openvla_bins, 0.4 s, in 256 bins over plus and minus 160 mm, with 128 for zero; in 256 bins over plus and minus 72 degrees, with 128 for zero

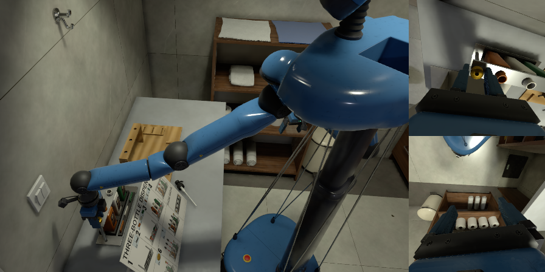R 449 -32 1566, -16 58 80, -97 7 -24, 94. L -399 315 1116, -2 74 67, -1 -67 74, 36. Base. Camera 1979, 2 -74 -67

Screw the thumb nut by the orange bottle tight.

128 128 128 128 128 128 255 128 128 128 128 128 128 38 128 128 128
